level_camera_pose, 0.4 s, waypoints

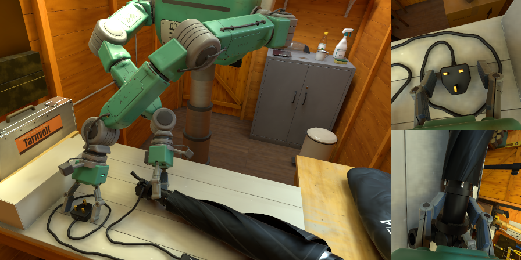R -59 518 518, 5 64 -77, -29 -73 -62, 37. L -260 545 467, -16 82 -55, -96 0 28, 73. Base. Camera 561, 4 50 86, 100 -8 0
R485629380505564423471427438037 L435636367484582445404500528073 B500500500

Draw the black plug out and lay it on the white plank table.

R485629379505564423471427438027 L435636367484582445404500528041
